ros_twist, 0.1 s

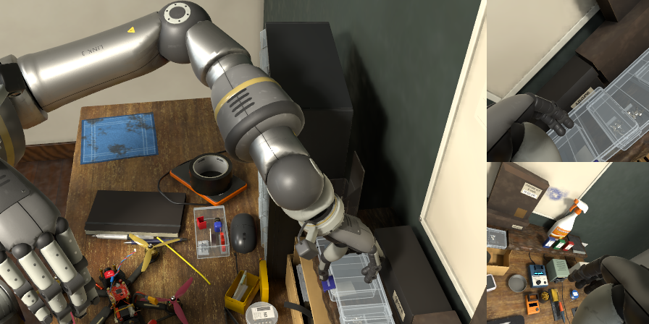R 538 35 343, 0 0 -100, 100 0 0, 81, tips 13 -10 103, 18 89 104, 3 90 105, -11 90 102, -24 88 86. L 660 414 59, -4 -4 -100, -73 -68 6, 54, tips 13 -6 105, 20 -73 106, 5 -72 105, -8 -34 55, -18 -33 50. Camera 867 -118 733, -46 61 -64, 80 60 0

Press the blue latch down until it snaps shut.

right_twist: {linear: {x: 0.000, y: 0.000, z: 0.000}, angular: {x: 0.00, y: 0.00, z: 0.00}}
right_gripper: {position: 0.081}
right_thumb: {thumb_x: 0.000, thumb_y: 0.000, thumb_z: 0.000}
right_index: {index_x: 0.000, index_y: 0.000, index_z: 0.000}
right_middle: {middle_x: 0.000, middle_y: 0.000, middle_z: 0.000}
right_ring: {ring_x: 0.000, ring_y: 0.000, ring_z: 0.000}
right_little: {little_x: 0.000, little_y: 0.000, little_z: 0.000}
left_twist: {linear: {x: -0.003, y: -0.004, z: -0.036}, angular: {x: 0.22, y: -0.25, z: 0.00}}
left_gripper: {position: 0.054}
left_thumb: {thumb_x: 0.000, thumb_y: 0.000, thumb_z: 0.000}
left_index: {index_x: 0.000, index_y: 0.000, index_z: 0.000}
left_middle: {middle_x: 0.000, middle_y: 0.000, middle_z: 0.000}
left_ring: {ring_x: 0.000, ring_y: 0.000, ring_z: 0.000}
left_little: {little_x: 0.000, little_y: 0.000, little_z: 0.000}
